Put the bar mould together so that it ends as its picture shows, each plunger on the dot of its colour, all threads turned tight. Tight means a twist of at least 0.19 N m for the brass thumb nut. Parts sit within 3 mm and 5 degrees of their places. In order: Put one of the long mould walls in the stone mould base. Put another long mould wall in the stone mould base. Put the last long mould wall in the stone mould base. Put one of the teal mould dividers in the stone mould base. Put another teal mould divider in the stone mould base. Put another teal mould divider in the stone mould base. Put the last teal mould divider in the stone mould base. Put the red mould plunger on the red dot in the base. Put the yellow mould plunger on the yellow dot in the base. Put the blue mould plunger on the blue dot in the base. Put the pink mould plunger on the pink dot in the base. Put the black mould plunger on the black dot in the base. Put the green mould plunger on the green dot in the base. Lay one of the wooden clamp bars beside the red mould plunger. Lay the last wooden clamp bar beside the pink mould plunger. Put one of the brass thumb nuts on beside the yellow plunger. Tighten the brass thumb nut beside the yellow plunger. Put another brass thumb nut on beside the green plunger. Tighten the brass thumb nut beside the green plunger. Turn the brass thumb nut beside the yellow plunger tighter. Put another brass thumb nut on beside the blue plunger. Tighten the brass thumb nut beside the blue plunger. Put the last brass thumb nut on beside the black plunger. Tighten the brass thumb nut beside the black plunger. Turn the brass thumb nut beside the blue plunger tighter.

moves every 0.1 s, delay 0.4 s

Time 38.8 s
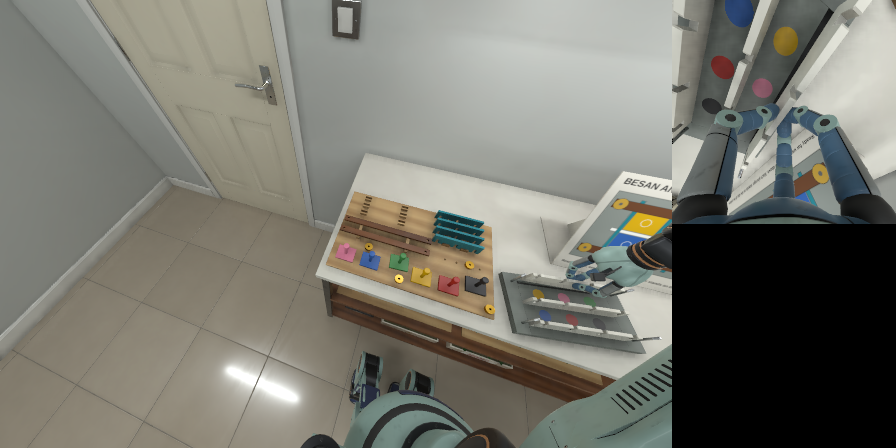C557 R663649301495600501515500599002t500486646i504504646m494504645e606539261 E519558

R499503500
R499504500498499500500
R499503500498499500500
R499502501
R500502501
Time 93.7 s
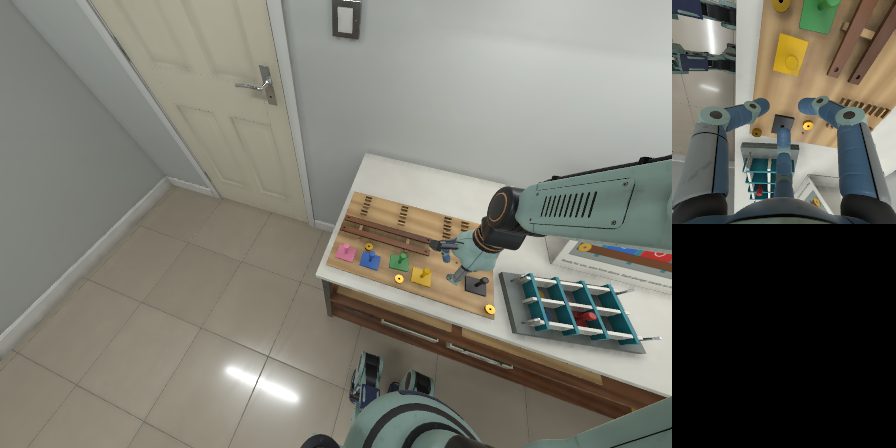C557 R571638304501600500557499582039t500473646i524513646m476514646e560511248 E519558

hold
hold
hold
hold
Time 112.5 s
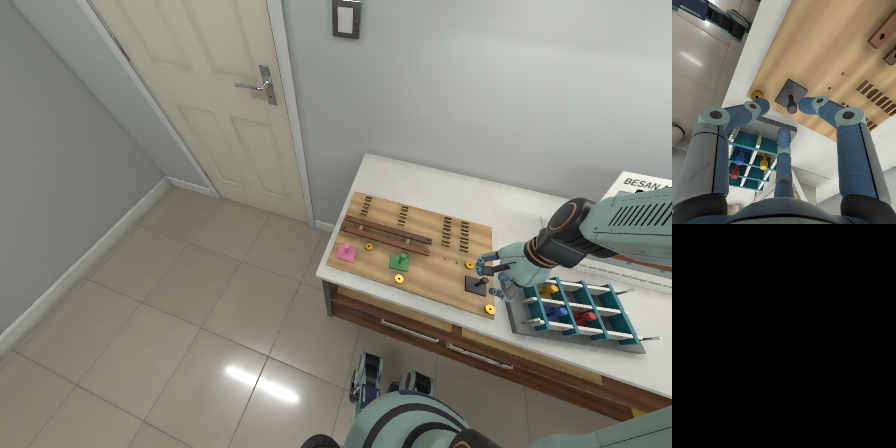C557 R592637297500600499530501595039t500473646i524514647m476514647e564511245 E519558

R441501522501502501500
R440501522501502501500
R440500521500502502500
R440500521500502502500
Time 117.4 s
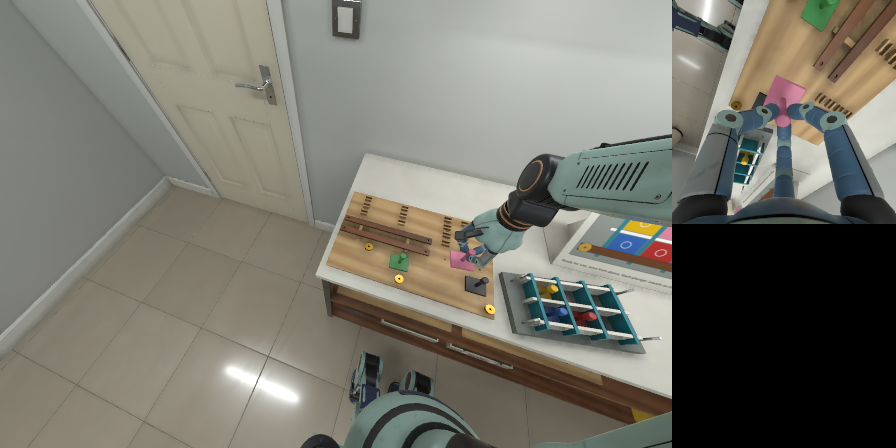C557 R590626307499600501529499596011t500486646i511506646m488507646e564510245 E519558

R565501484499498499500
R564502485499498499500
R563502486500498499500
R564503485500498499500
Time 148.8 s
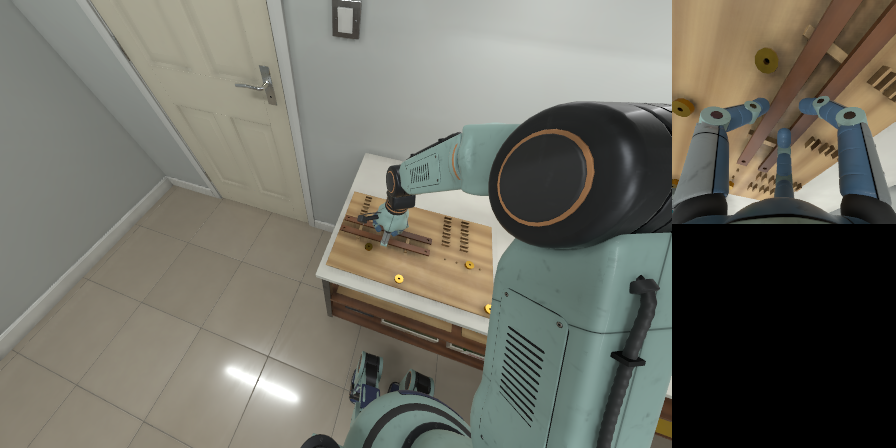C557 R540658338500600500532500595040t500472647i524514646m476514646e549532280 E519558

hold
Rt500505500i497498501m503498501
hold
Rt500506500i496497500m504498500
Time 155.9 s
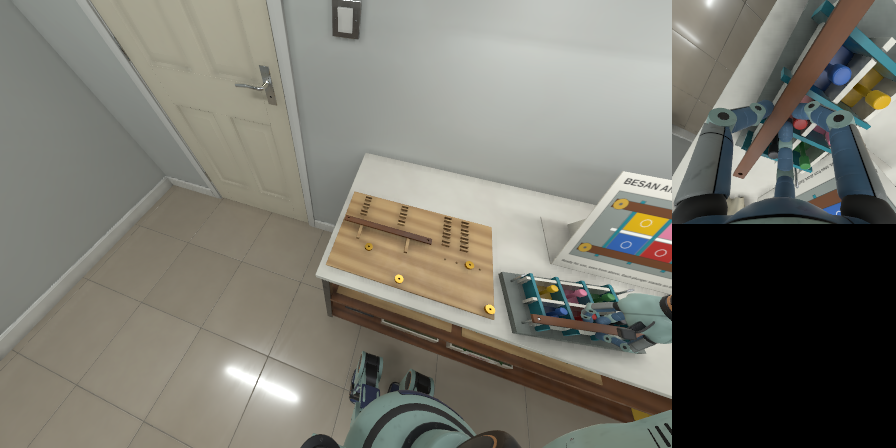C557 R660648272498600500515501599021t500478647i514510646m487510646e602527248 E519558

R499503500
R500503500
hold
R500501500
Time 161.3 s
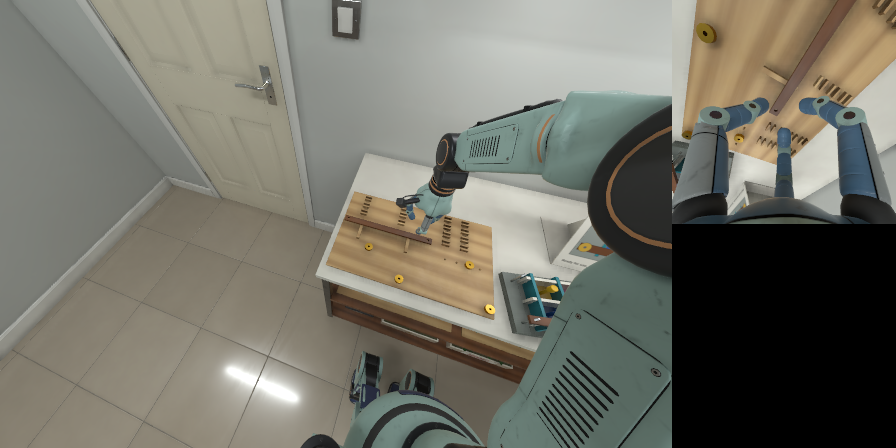C557 R556637341501600500533500594040t500472647i524514646m476514646e555526273 E519558

R499521501
R500510500
hold
hold
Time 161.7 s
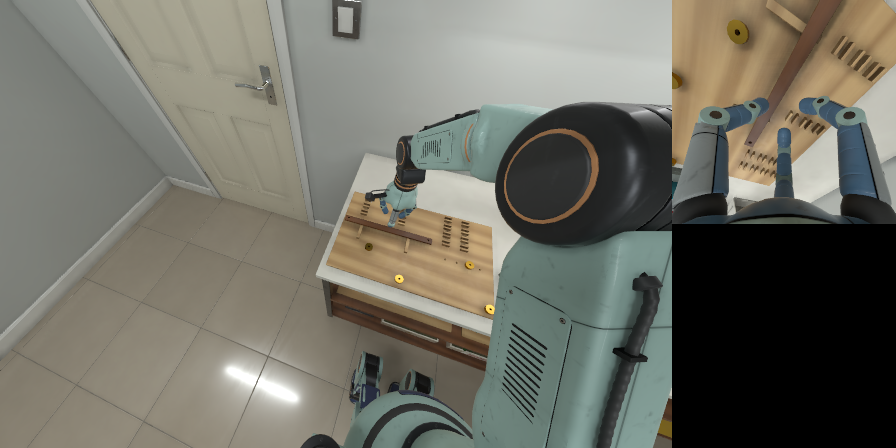C557 R544650349500600500534500594040t500472647i524514646m476514646e551534282 E519558

hold
hold
R500509498500498500500
R499517496500496500500
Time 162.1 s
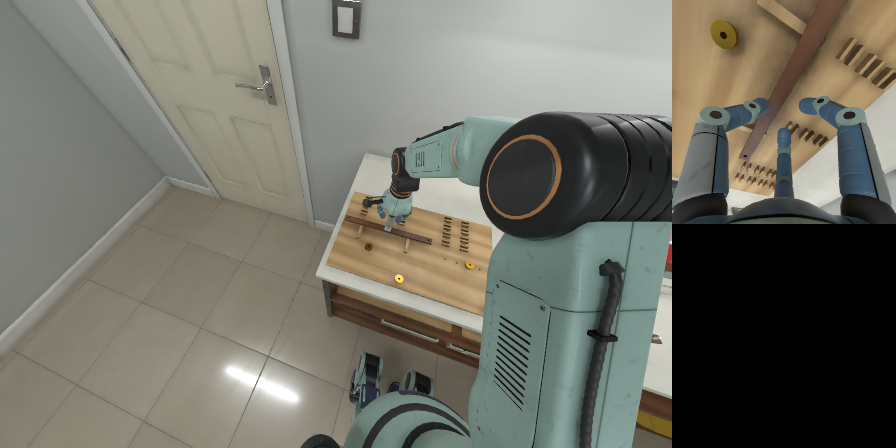C557 R544653349500600500535500594040t500472647i524514646m476514646e551535283 E519558

R499518497
R499514500
R500509500
hold
hold
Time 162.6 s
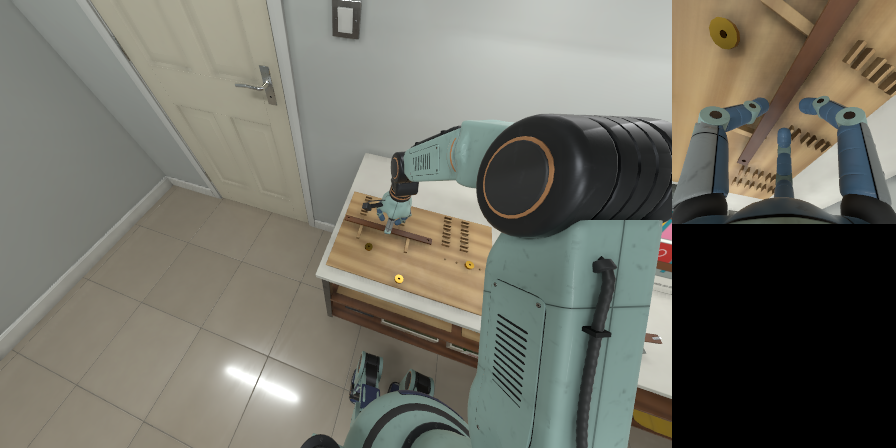C557 R543658348500600500532500595040t500472647i524514646m476514646e551537285 E519558

hold
Rt500505500i496497500m504497500
hold
Rt500505500i496498500
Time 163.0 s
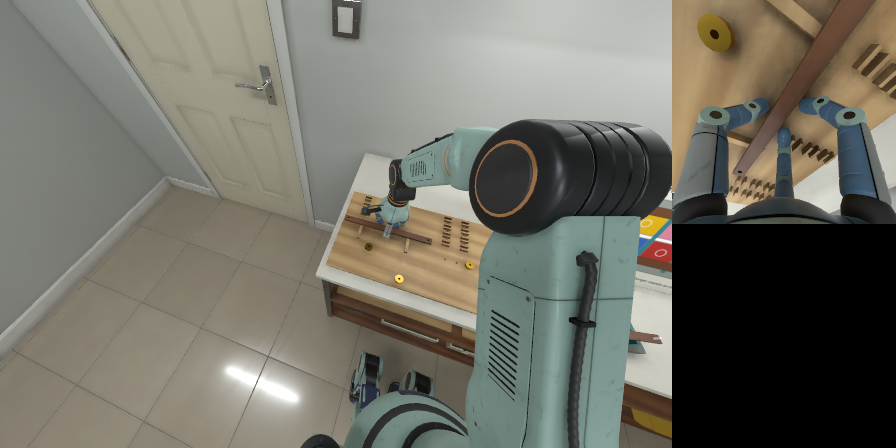C557 R543661348500600500532499595040t500472647i524514646m476514646e551539286 E519558

Rt500505500i496498500m504498500
Rt500505500i496498500m504498500
Rt500500499i496497500m500499500
Ri495497500m499500500
Ri495496500
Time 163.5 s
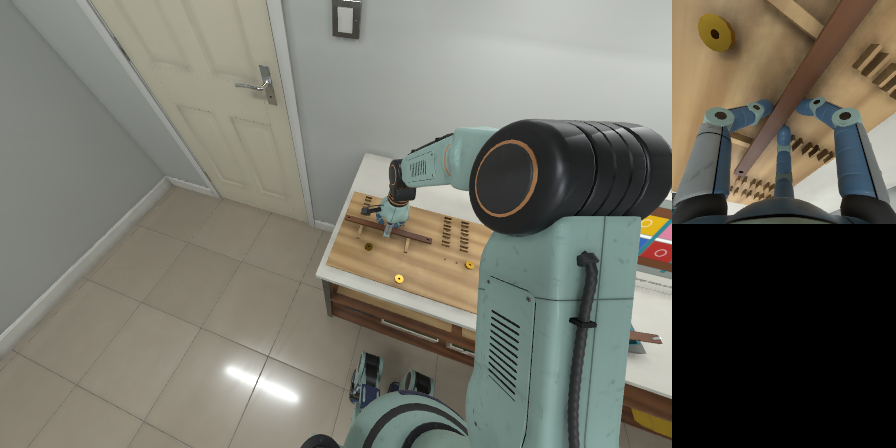C557 R543661348500600500532499595031t500477647i520512647m480512647e551539286 E519558

Ri497498500
Rt500504499i497497498m505497498
Rt500506498i496496496m507496497
Ri496496497
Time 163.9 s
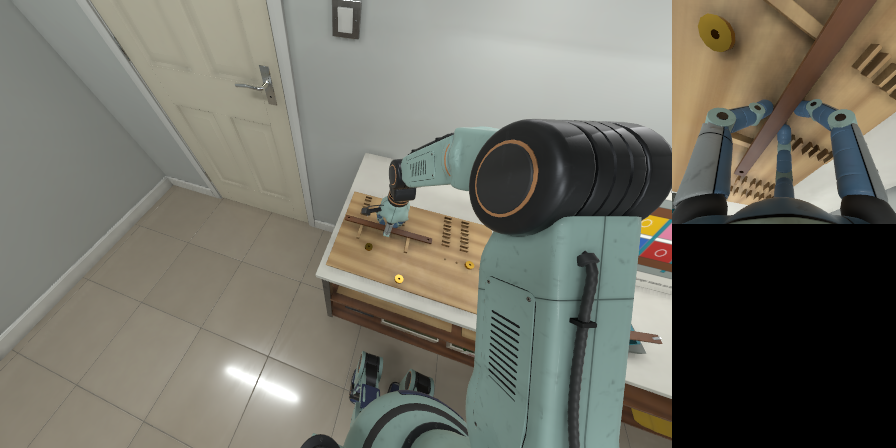C557 R543661348500600500532499595028t500477646i516510647m481511647e551539286 E519558

Rm502497499
Ri498496499
Rm500497500
hold
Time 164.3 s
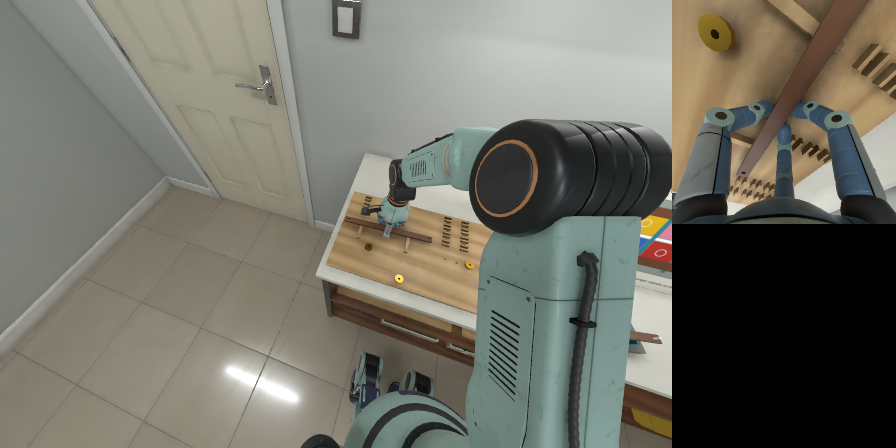C557 R543661348500600500532499595023t500477646i514509646m484510645e551539286 E519558

R500492500
R500478500
R503462499500502500500i499495498m500497499
R508449496500506500500
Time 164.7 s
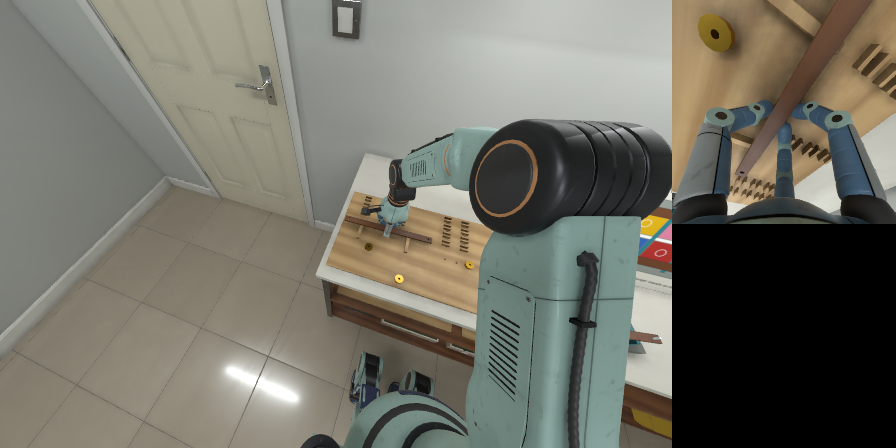C557 R543661348500600500532499595023t500477646i513509646m484510646e551539286 E519558

R522452490499516501500
R539469481499529501500i500496499
R552486475499537500500
R555495473500539500500
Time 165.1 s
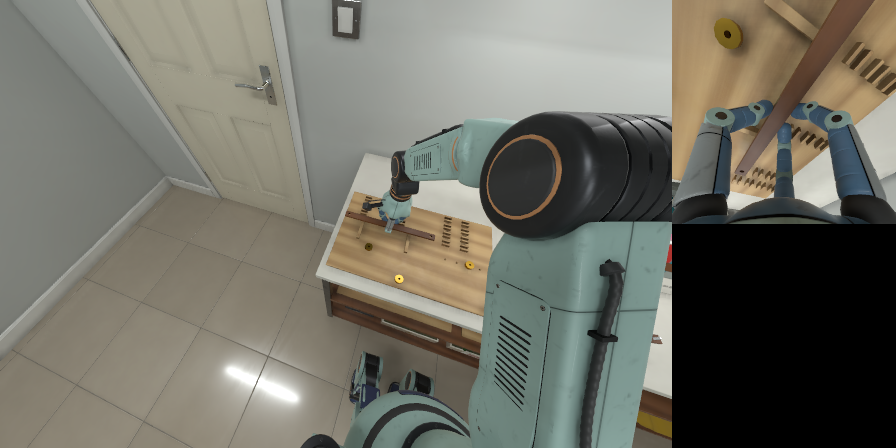C557 R544650348500600501534499594022t500477646i513509646m484510646e552531279 E519558

R556499473500540500500
R557500472499541500500
R556500473499541500500
R556501473500541500500
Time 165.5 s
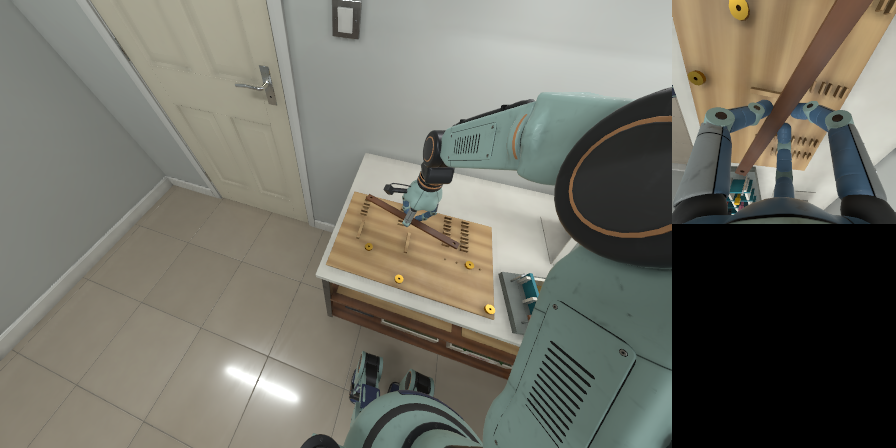C557 R562638340500600500571500571023t500477646i514509646m484510645e560523269 E519558

R556500473500540499500
R557500472499541499500
R557500473499541500500
R555500474500540500500
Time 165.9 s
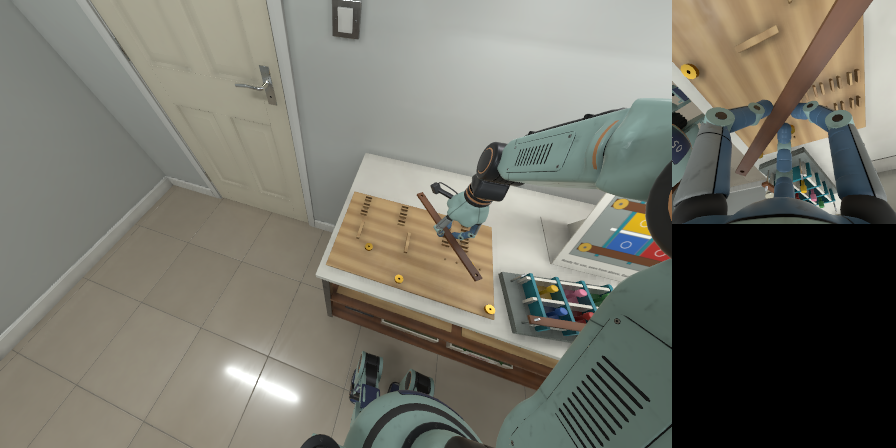C557 R586638328499600500599501517023t500477646i514509646m484510645e568520263 E519558

R556500473500540499500
R557500472499540499500
R557500472499541500500
R556500473500540500500
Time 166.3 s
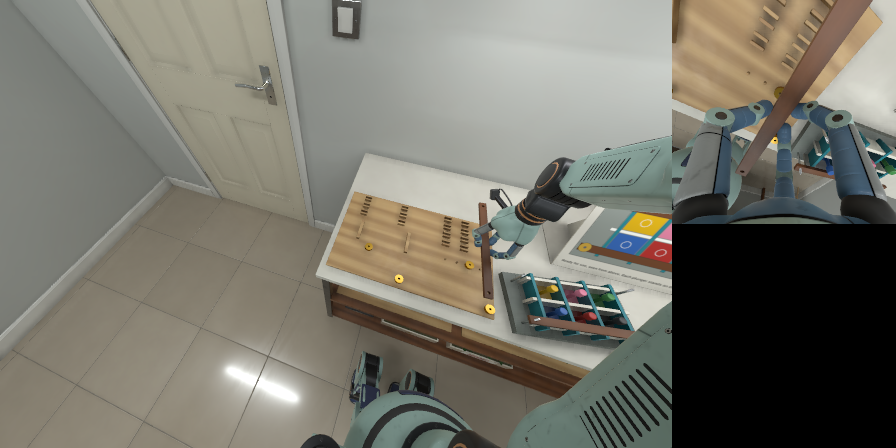C557 R610638317499600500591501457023t500477646i514509646m484510645e577520259 E519558

R555500474499539499500
R557501473499541499500
R552505481500536499500
R543511495500528499500
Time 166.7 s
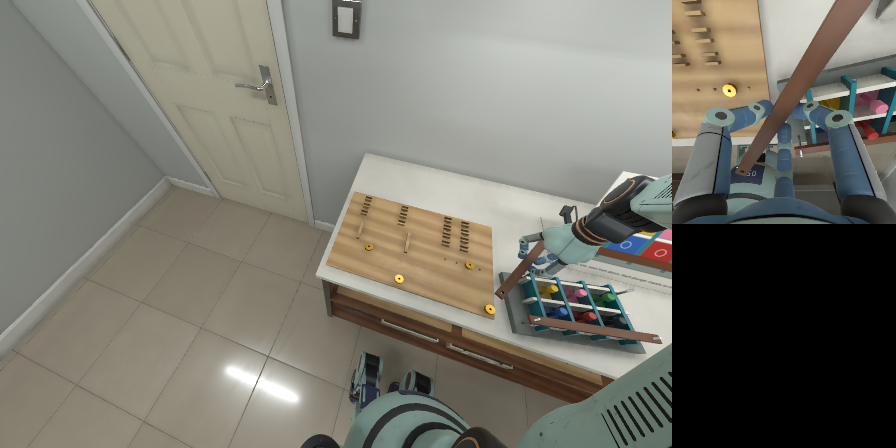C557 R635638306498600501550501413023t500477646i514509646m484510645e587523257 E519558

R528515503499517499500
R512517504500507499500
R502513502
hold
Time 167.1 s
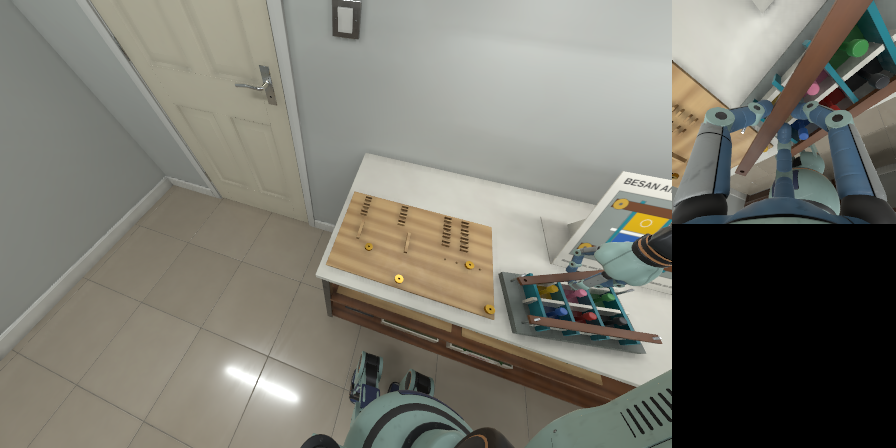C557 R658639297499600501496501400023t500477646i514509646m484510645e599530257 E519558

hold
R500500500
hold
hold
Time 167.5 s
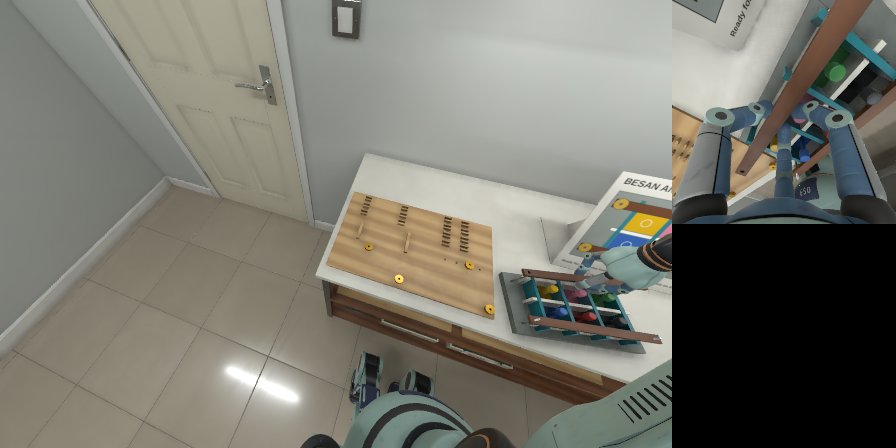C557 R663645298499600501485501401023t500477646i514509646m484510645e603534258 E519558

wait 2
R501502499500501501500
R501504498500502502500
R501504498500502502500
R500503499
R500503500
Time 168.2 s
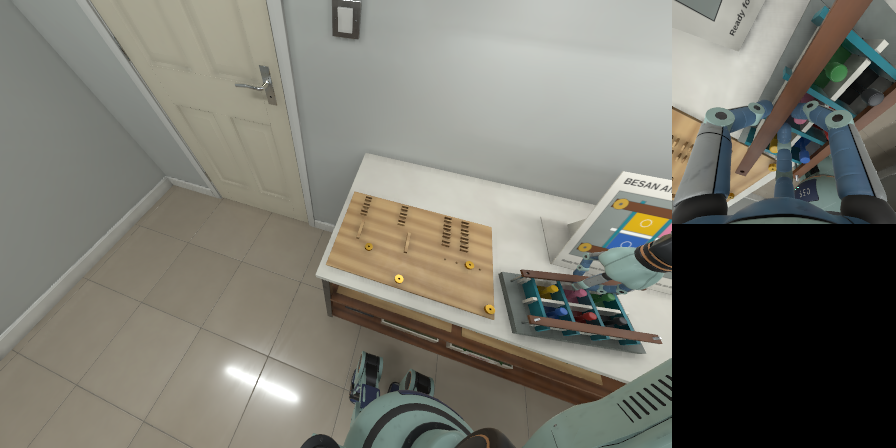C557 R663645298500600501485501401023t500477646i514509646m484510645e603534258 E519558

R500503500
R500503500
hold
R500501500
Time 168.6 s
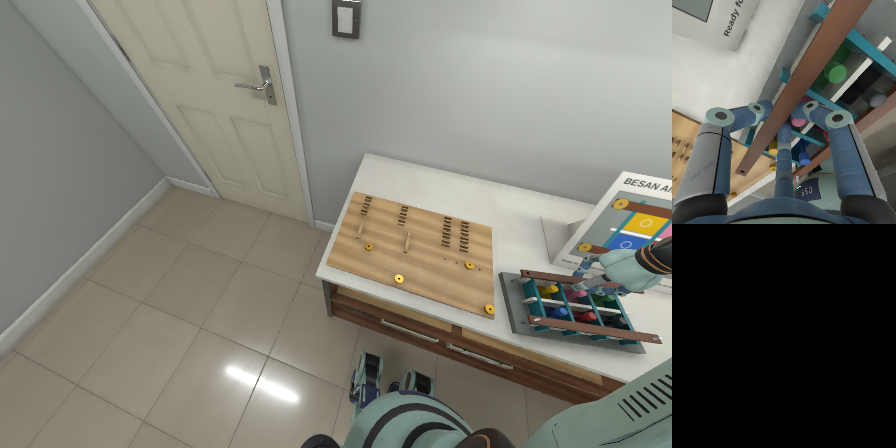C557 R663647297498600501483500401023t500477646i514509646m484510645e604536258 E519558

hold
hold
hold
hold
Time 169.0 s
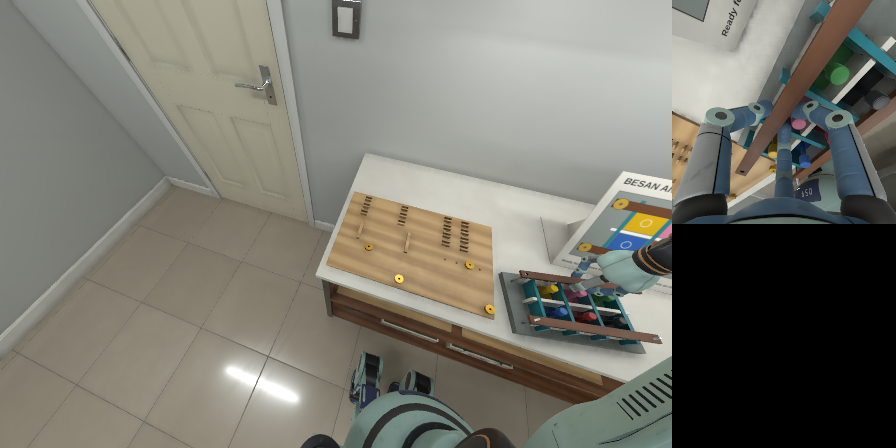C557 R663648297497600501483500401023t500477646i514509646m484510645e605536259 E519558

R500502500
R500504500
R500505501
R500504501
R500503500
R500503500
R500502500
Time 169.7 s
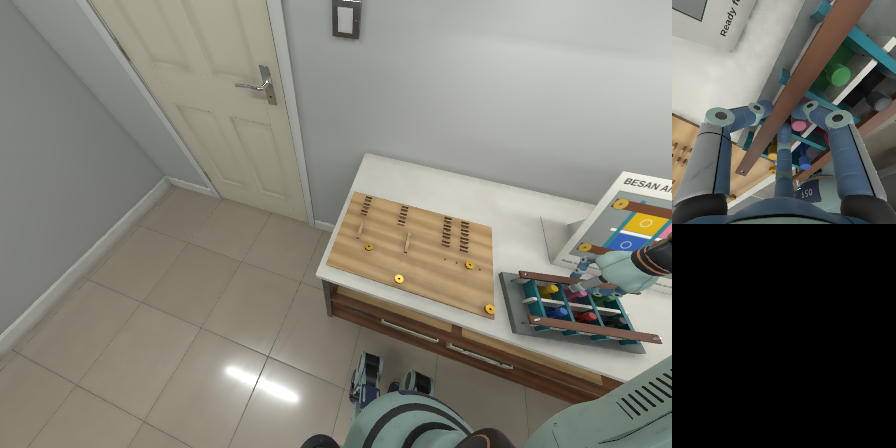C557 R663649297497600501483500401023t500477646i514509646m484510645e605537259 E519558

R500502500
hold
hold
hold
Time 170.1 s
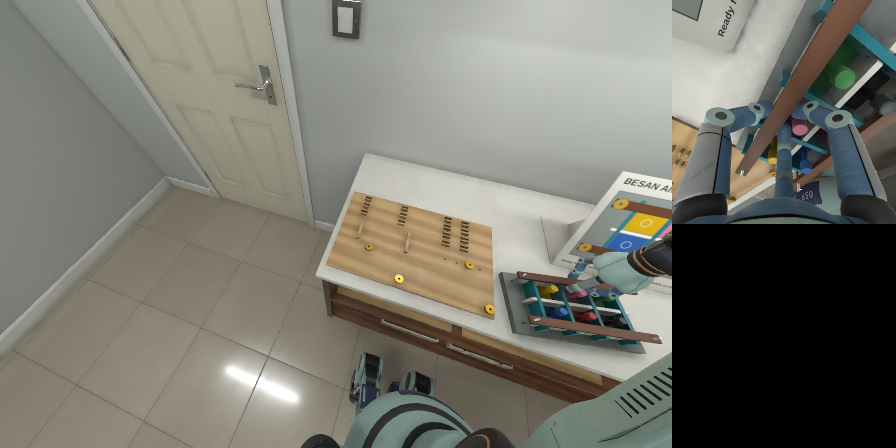C557 R663651297497600501483500401023t500477646i514509646m484510645e605537259 E519558

R500501500t500503499i500498500m500498500
R500502500t500501500i499500500m501500500
Rt500498500i502501500m498501500
Rt500496500i504502500m496502500
R500498500t500495500i505502500m495502500
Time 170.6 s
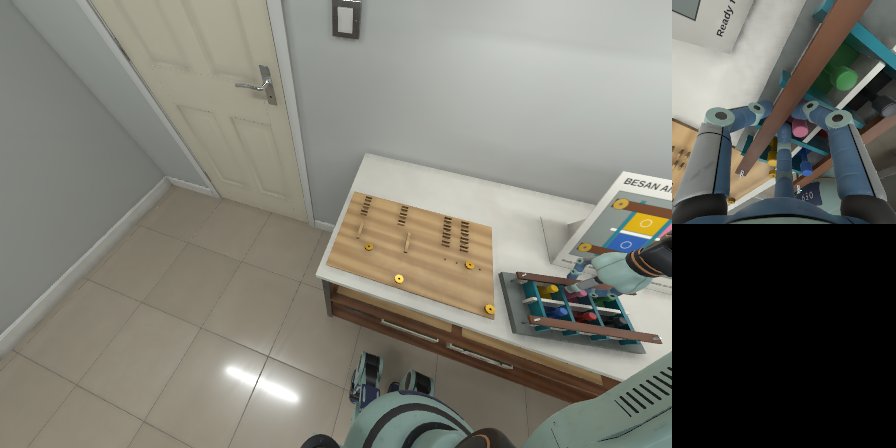C557 R663651297498600501483500401023t500477646i514509646m484510645e606537259 E519558

R499494500t500497500i505502500m496502500
R498483499499498500500t500500499i506503501m496502501
R495473499500493500500t500501500
R485470496500479500500m497501501
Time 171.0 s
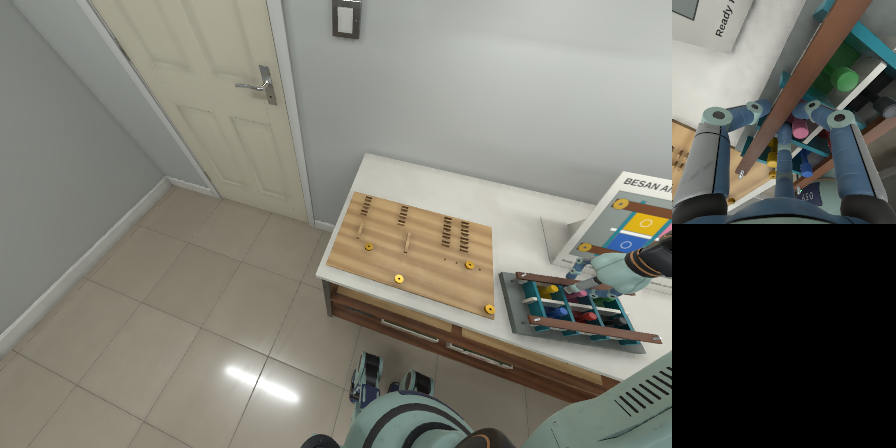C557 R663651297497600501483500401030t500473647i517511646m481511645e606538259 E519558

R473473493500463500500i502500500
R466484492501454499500
R464494492501451499500i501500500
R463500491500450500500
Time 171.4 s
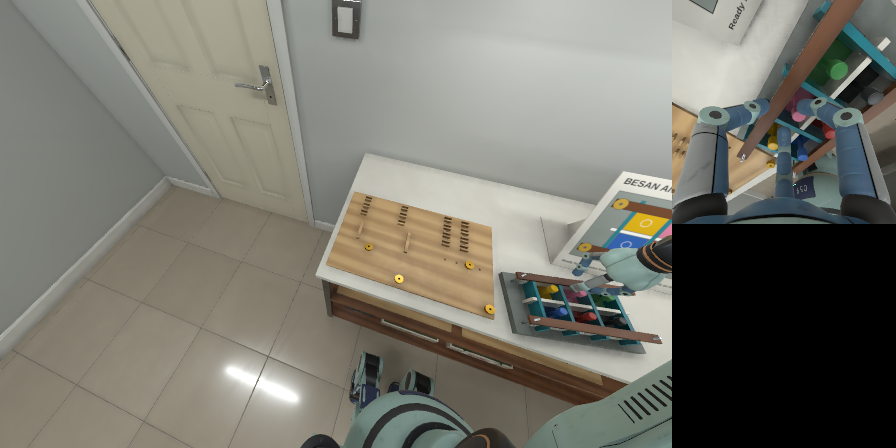C557 R660641296498600500498500400037t500472646i522514647m478513646e600531257 E519558

R464500491499451500500
R464500491500450500500
R463500492500450500500
R463500492500450500500
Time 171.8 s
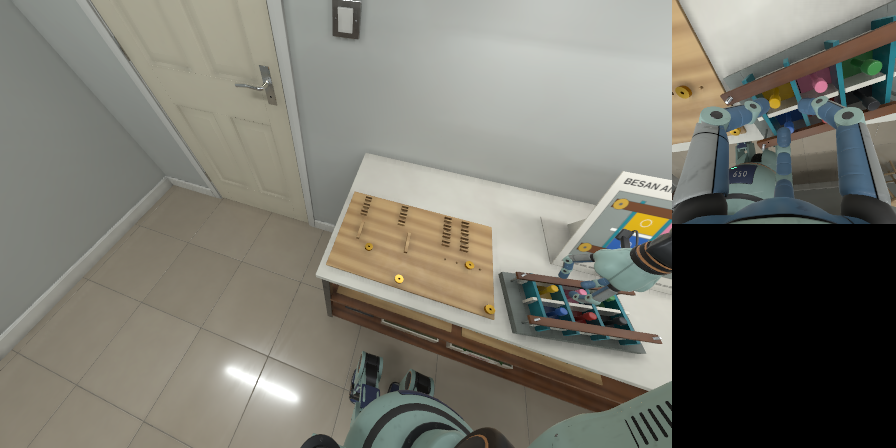C557 R645637293499600501564501423038t500473647i523513647m477513647e589522253 E519558

R463500491500450500500
R463500491499450500500
R464501491499451500500
R464510492500451500500
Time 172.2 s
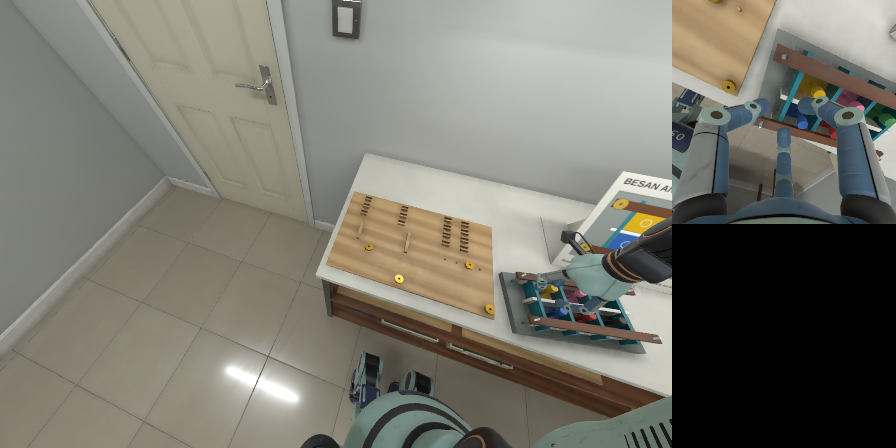C557 R629637288500600500599500488038t500473647i523513647m477513647e580516248 E519558

R467520493500455500500
R478530495499470500500
R490536497499485501500
R498530499500495501500
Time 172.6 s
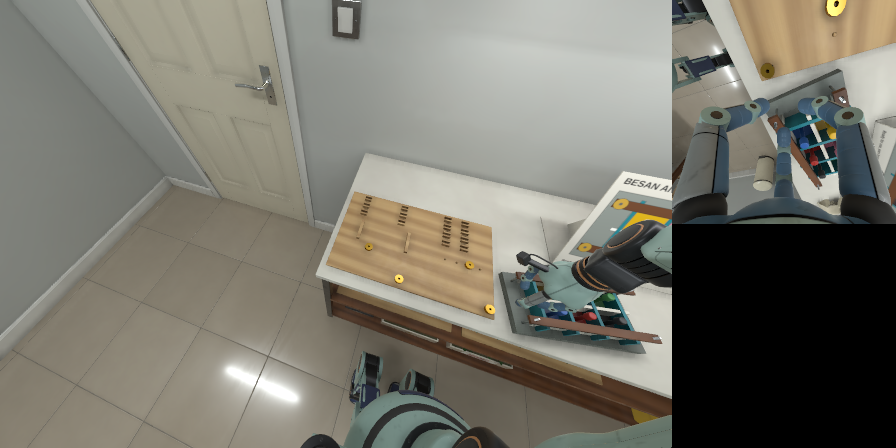C557 R613639284500600501582499558038t500473647i524513647m477513647e572512244 E519558

R500520500
R500509500
R500503500
hold
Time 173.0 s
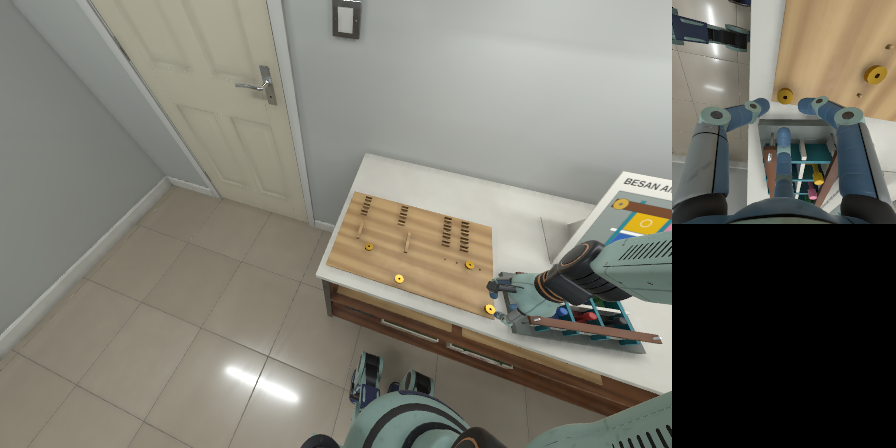C557 R607652283500600500561500579038t500473647i524513647m477513647e576516251 E519558

hold
hold
R500508501
R500517502
R500519502500499500500
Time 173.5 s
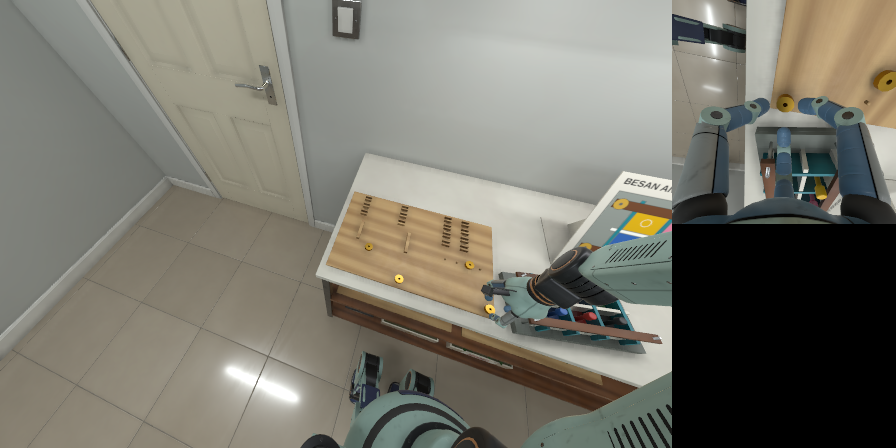C557 R607655283500600500561500579038t500473647i524513647m477513647e577517252 E519558

R500515501
R500509500
hold
hold
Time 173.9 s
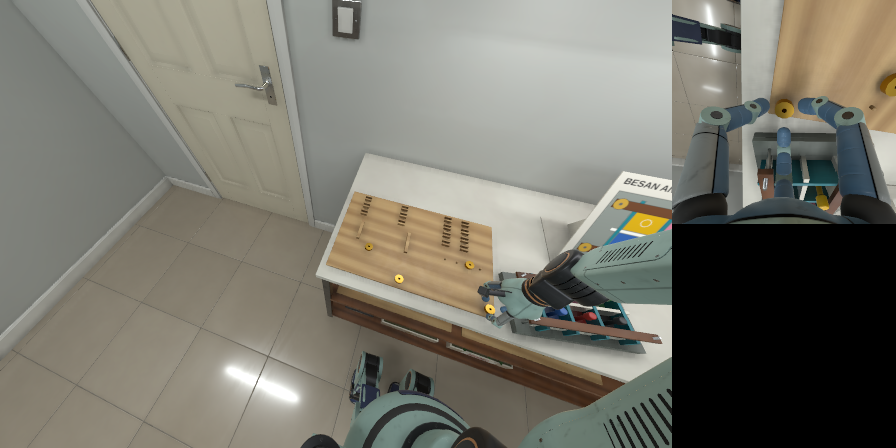C557 R607660283500600500561500579038t500473647i524513647m477513647e580520256 E519558

Rt500505500i496498500m504498500
hold
Rt500505500i496498500m504498500
Rt500505500i496498500m504497500
Rt500505500i496498500m504497500
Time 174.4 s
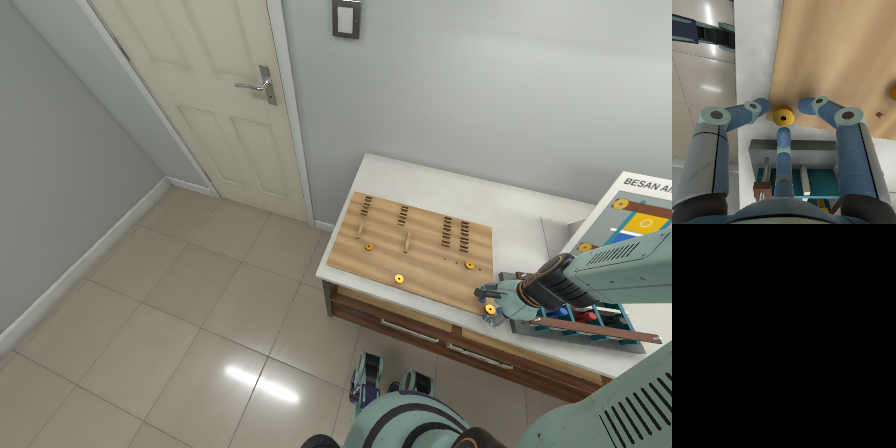C557 R607663284500600500560500580038t500473647i523513647m477513647e581521258 E519558

Rt500500499i496497500m504497500
Rt500499499i496497500m505498500
Rt500502499i499499499m501500499
Rt500509498i492496496m508496496
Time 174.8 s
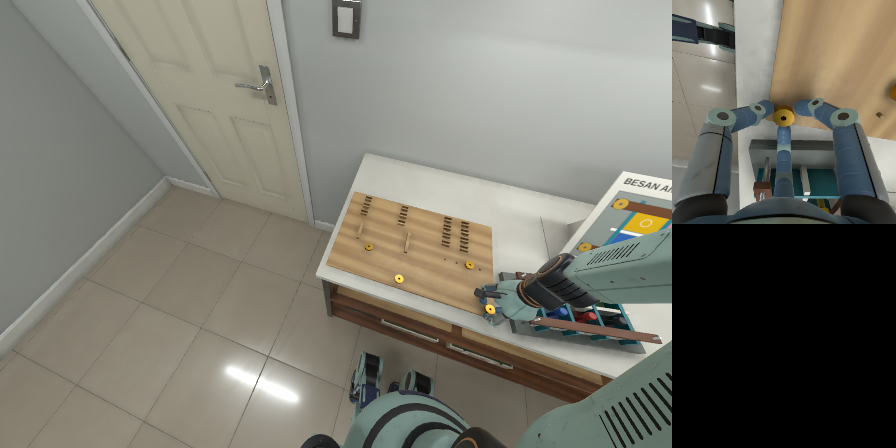C557 R607663283500600500560500580027t500479647i519511647m482510647e581521258 E519558

Rt500509497i491496495m509495495
R500498500t500508497i490495495m510495495
R500487500t500508496i489494494m511494494
R500474500t500509496i488493494m512493493
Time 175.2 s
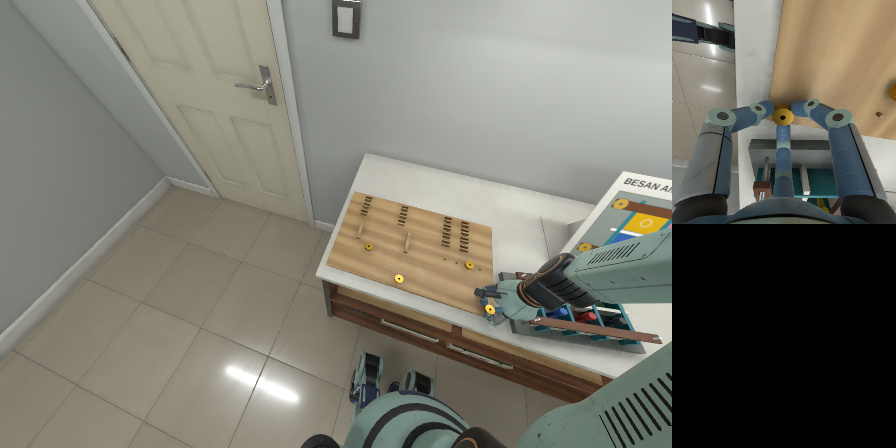C557 R607663283500600500560500580022t500480646i517509647m484509647e581521258 E519558

R500460500m513492493
R501451501500497500500t500510496i486493493m514492493
R504450504500485500500t500511495i485492492m515492492
R508458507499471500500t500512494m516491491
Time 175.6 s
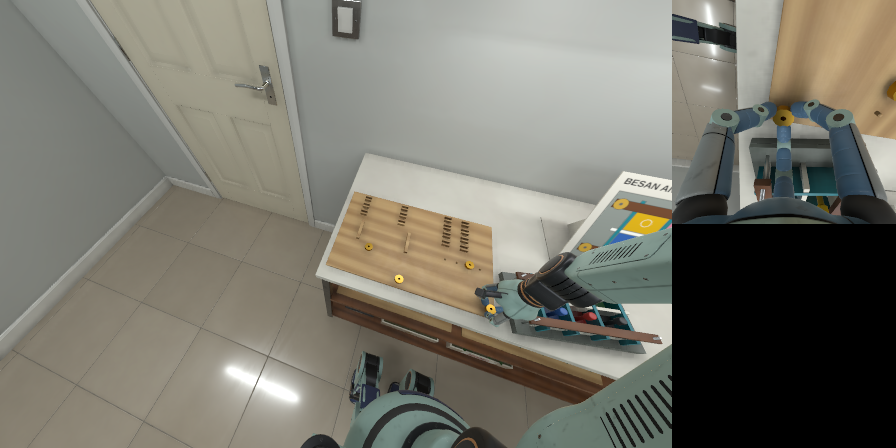C557 R607659283500600500560500580020t500482646i515509646m485509646e578518254 E519558

R513474511499459500500t500513494i484491491m517490490
R515491513499452500500i483491490m518490489
R515499514499449500500t500514493i482490489m519489488
R516500514500448500500t500515493i481490489m520488488
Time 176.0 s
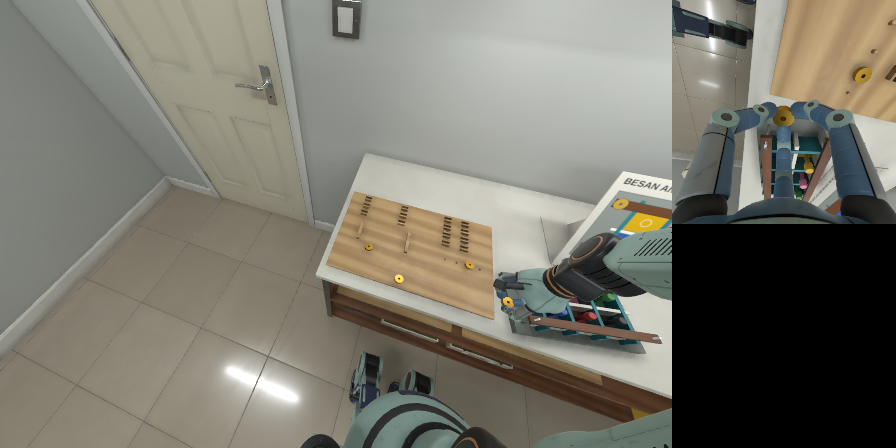C557 R609639285500600501547499588019t500482646i515508646m485509646e569510243 E519558

R515500513500448500500t500516492i480489488m520488487
R515500512500449499500t500517492i479489488m521488487
R515500513500448499500t500517491i478488487m522487486
R515500513500449500500t500518491i477488486m523486485
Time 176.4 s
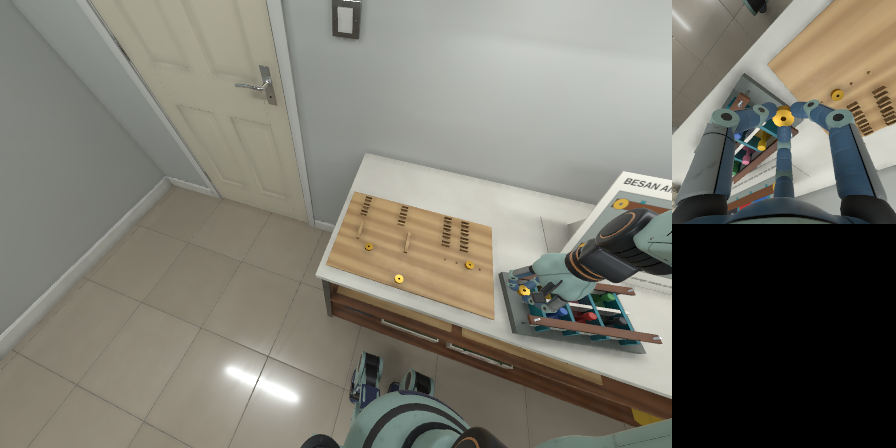C557 R614635290500600500478500598019t500482646i515508645m485509646e572512245 E519558

R515500513500448500500t500519490i476487485m524486484
R515500513500449499500i475487484m525485483
R515501513500448499500t500520489i475487483m526485482
R514503512500450500500t500521488i474487482m527485481
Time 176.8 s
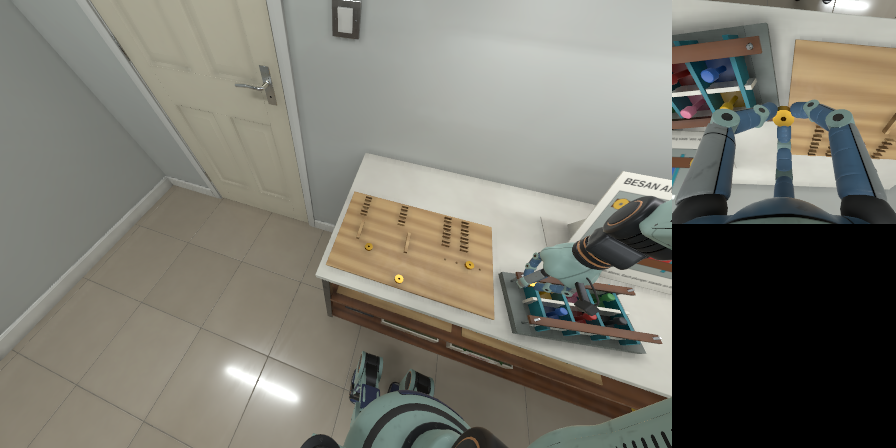C557 R621635296499600500416500555018t500483646i515508646m485509646e576515250 E519558

R511509510500460500500
R508514507500473499500
R504515504500485499500
R501514501
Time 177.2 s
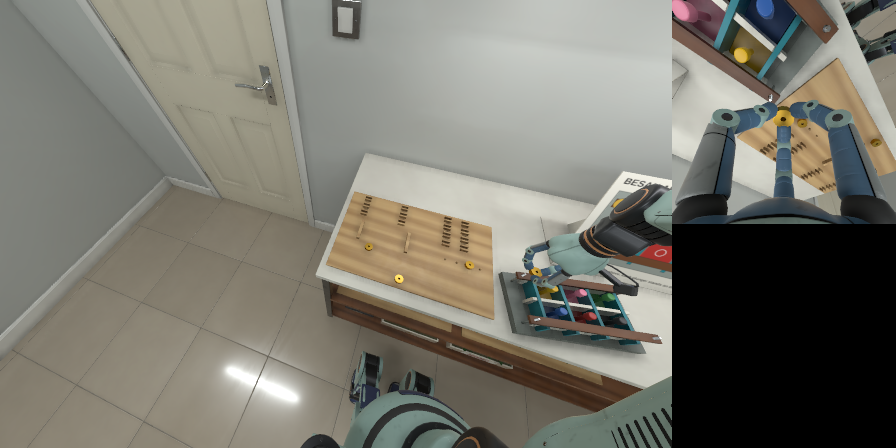C557 R627635301499600500402499481018t500483646i515508645m485509646e581519254 E519558

hold
R500502500
hold
hold
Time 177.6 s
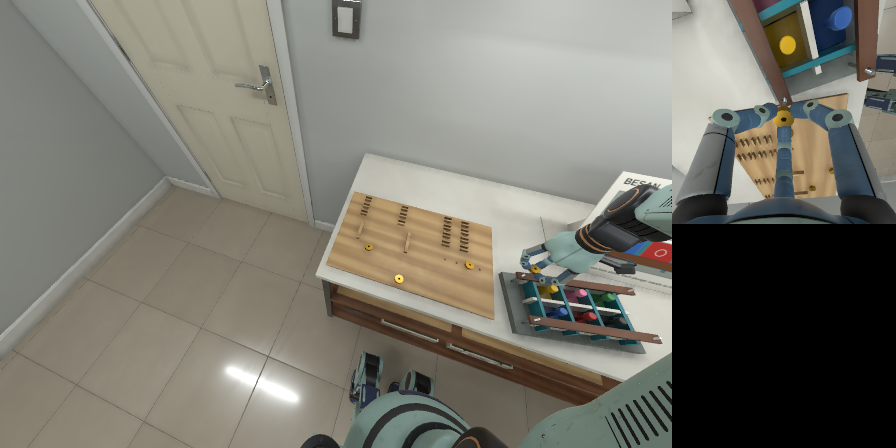C557 R630640304500600499414499449018t500483645i515508645m485509646e584522257 E519558

hold
R499504499501499500500
R499508498
R500507499500499500500
R500504500i473488483
R500503500
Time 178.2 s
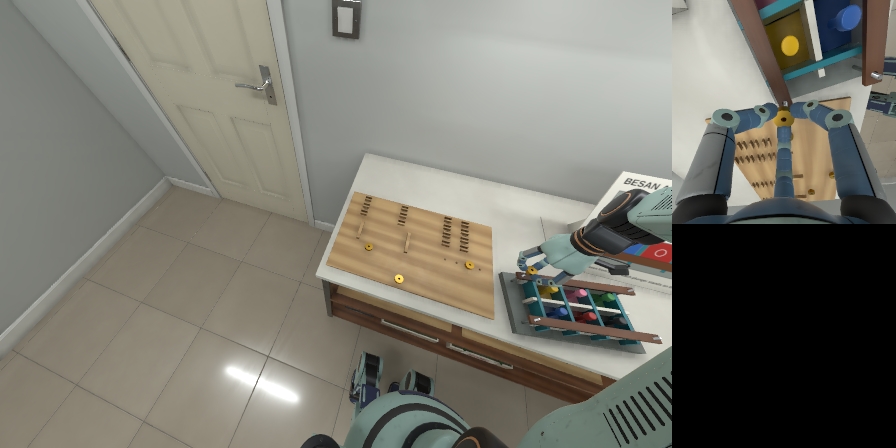C557 R630642304500600500414500449018t500483645i515508645m485509646e584522258 E519558

R500503500
R500503500
R500503500
hold
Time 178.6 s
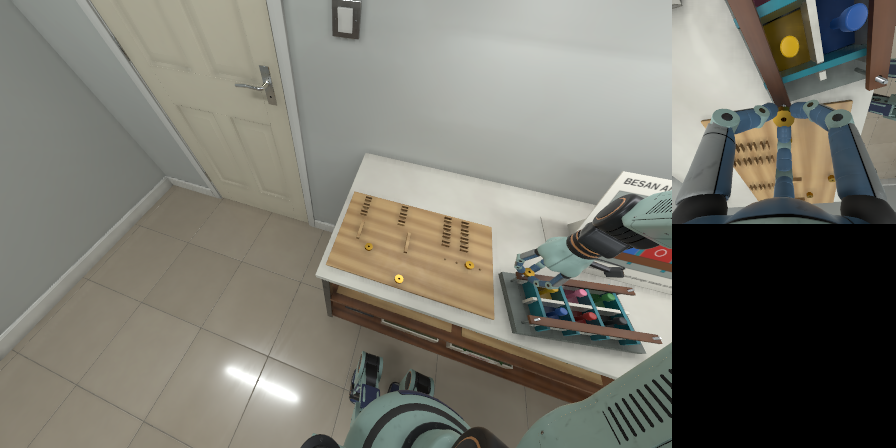C557 R630645304500600500415500448018t500483645i514508645m485509646e585523258 E519558

hold
hold
R499502500
R499504500500504500500
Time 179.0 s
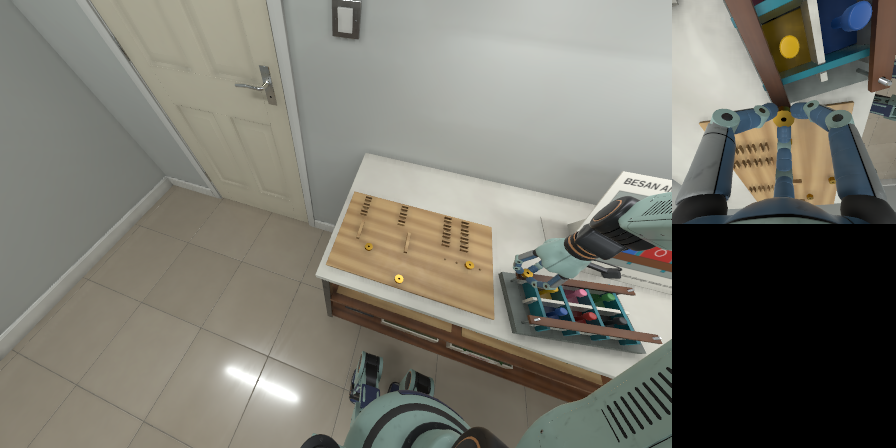C557 R630646304500600500415500448018t500483645i514509646m485509646e586524259 E519558

R500504500500523500500
R499501500500544500500
R499501500500554500500
R500501500501557501500
R500501501501557501500
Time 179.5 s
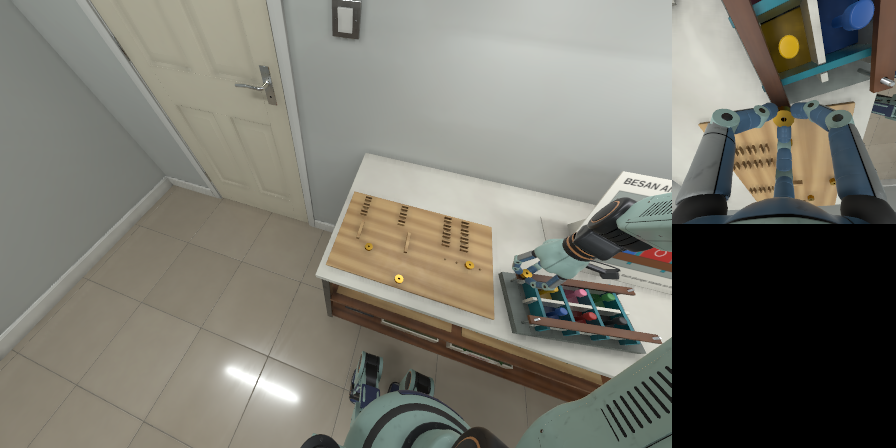C557 R630647304500600500412500453018t500483645i515509646m485509646e586524259 E519558

R500501501500556500500
R500501501500555500500
R500501500500555500500
R500501500501556500500
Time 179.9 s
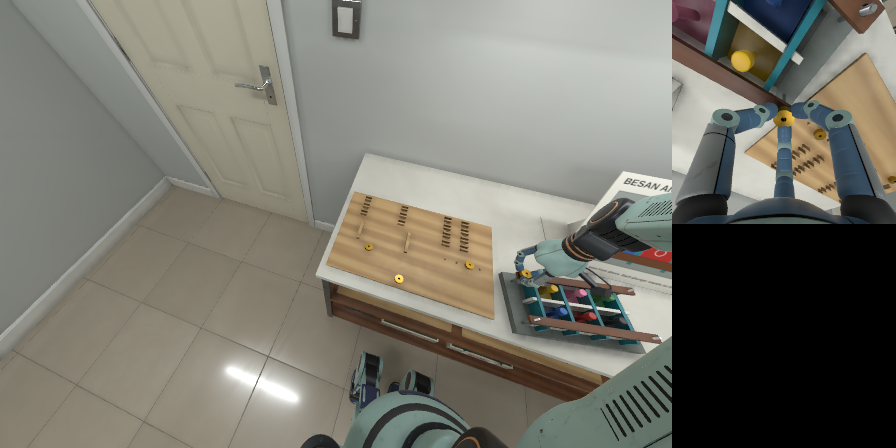C557 R630647304500600500405500530018t500483645i515509646m486509646e586524259 E519558

R500501500501556500500
R500501500501556501500
R500501500500555501500
R500501500500556501500
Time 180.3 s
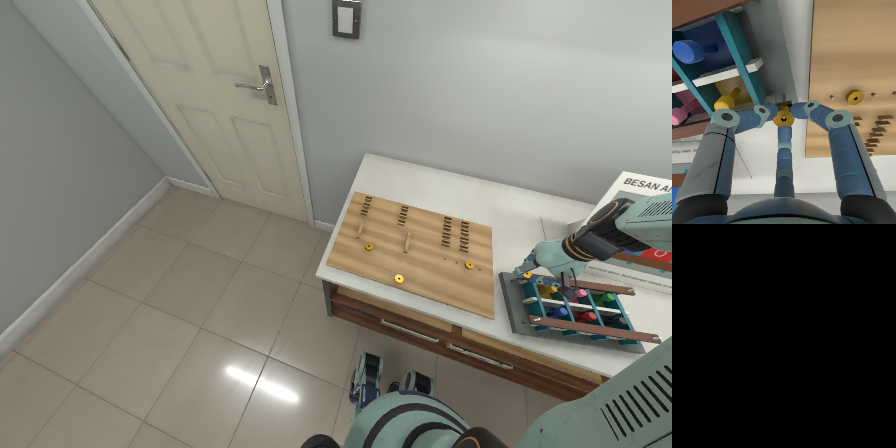C557 R630647304500600500458500591018t500484645i514509646m486509646e586524259 E519558

R500501500500556500500
R500501500500555500500
R500501500501555500500
R500501499501556500500
